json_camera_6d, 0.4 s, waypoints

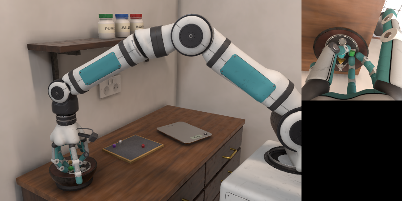R -255 210 934, 1 96 28, -98 6 -17, 20, tips 0 -18 147, 97 -32 142, 11 15 147, -10 14 146, -103 -34 138. Base. Camera 540, -1 -96 -28
{"arm": {"position": [-0.255, 0.210, 0.934], "rotation": [0.176, 0.275, -0.945, -0.984, 0.057, -0.167], "gripper": 0.020, "thumb": [0.000, -0.018, 0.147], "index": [0.097, -0.032, 0.142], "middle": [0.011, 0.015, 0.147], "ring": [-0.010, 0.014, 0.146], "little": [-0.103, -0.034, 0.138]}, "base": [0.000, 0.000, 0.000]}

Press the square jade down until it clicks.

{"arm": {"position": [-0.256, 0.198, 0.931], "rotation": [0.189, 0.279, -0.942, -0.982, 0.063, -0.179], "gripper": 0.013, "thumb": [0.000, -0.013, 0.147], "index": [0.113, -0.036, 0.129], "middle": [0.008, 0.011, 0.147], "ring": [-0.008, 0.012, 0.147], "little": [-0.112, -0.037, 0.129]}, "base": [0.000, 0.000, 0.000]}
